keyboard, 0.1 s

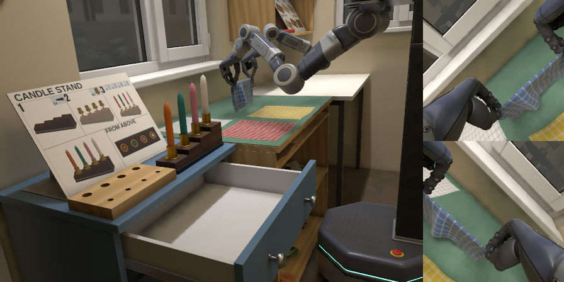R 172 208 1764, -1 100 1, -94 -1 34, 0, tips 17 31 123, 22 44 123, 5 38 121, -10 43 56, -22 42 51. L 74 207 1584, -1 100 0, 79 1 -61, 0, tips 16 -31 123, 22 -44 123, 6 -43 123, -10 -43 56, -22 -42 51. Base. Camera 1121, -2 29 96, 100 8 0

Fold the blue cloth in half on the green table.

-
